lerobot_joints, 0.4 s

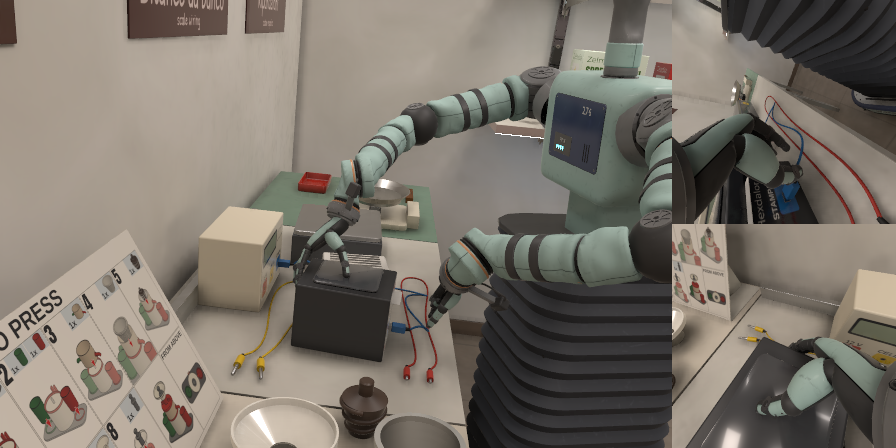R joints 77 16 -80 58 84 -50 109, 578 97 126, -19 66 -73, 88 -22 -42, 80, tips 15 6 105, 22 96 100, 8 100 101. L joints 44 62 -70 111 99 -40 -64, 385 141 67, 35 -13 -93, 34 94 0, 13, tips 13 -21 104, 13 -58 105, 6 -37 63. Torso joints 306. Base. Camera 759 1120 574, -17 -93 -31, -98 15 8
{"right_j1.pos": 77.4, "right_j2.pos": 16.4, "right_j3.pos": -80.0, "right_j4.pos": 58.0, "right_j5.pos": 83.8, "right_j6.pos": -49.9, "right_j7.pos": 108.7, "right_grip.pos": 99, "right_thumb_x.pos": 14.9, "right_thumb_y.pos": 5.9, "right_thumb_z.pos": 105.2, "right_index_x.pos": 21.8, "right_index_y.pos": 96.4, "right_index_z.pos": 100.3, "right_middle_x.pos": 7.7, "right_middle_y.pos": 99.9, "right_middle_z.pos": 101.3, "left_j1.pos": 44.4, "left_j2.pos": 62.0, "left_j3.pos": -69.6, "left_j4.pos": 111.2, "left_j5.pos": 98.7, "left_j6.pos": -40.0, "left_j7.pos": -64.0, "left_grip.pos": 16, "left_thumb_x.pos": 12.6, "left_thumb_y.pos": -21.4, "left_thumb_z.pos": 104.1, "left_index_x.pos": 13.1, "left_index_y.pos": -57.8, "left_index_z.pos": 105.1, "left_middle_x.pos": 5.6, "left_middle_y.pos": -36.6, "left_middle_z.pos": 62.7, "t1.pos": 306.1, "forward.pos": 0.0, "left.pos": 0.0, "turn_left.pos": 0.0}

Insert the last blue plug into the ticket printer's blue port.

{"right_j1.pos": 77.1, "right_j2.pos": 17.2, "right_j3.pos": -80.6, "right_j4.pos": 59.7, "right_j5.pos": 85.3, "right_j6.pos": -50.4, "right_j7.pos": 109.0, "right_grip.pos": 76, "right_thumb_x.pos": 13.2, "right_thumb_y.pos": 7.2, "right_thumb_z.pos": 105.1, "right_index_x.pos": 17.3, "right_index_y.pos": 75.8, "right_index_z.pos": 106.4, "right_middle_x.pos": 3.3, "right_middle_y.pos": 81.7, "right_middle_z.pos": 106.0, "left_j1.pos": 44.4, "left_j2.pos": 62.2, "left_j3.pos": -69.6, "left_j4.pos": 111.5, "left_j5.pos": 98.7, "left_j6.pos": -40.1, "left_j7.pos": -63.9, "left_grip.pos": 16, "left_thumb_x.pos": 12.5, "left_thumb_y.pos": -20.8, "left_thumb_z.pos": 104.1, "left_index_x.pos": 12.8, "left_index_y.pos": -58.1, "left_index_z.pos": 105.1, "left_middle_x.pos": 5.6, "left_middle_y.pos": -36.7, "left_middle_z.pos": 62.9, "t1.pos": 305.4, "forward.pos": -0.4, "left.pos": 0.0, "turn_left.pos": 0.0}
